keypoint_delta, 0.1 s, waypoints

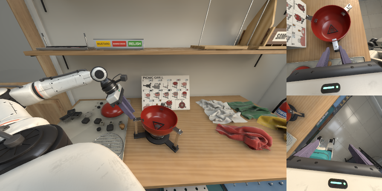R 307 123 -43, 0 100 0, 64 0 -77, 128. L -62 348 405, 48 88 4, 8 0 -100, 40. Base. Head 50 30. Camera 1381, 0 50 87, 100 0 0

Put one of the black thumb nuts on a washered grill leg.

R499500499 L463510508507500526481500522 B501500500 E497500
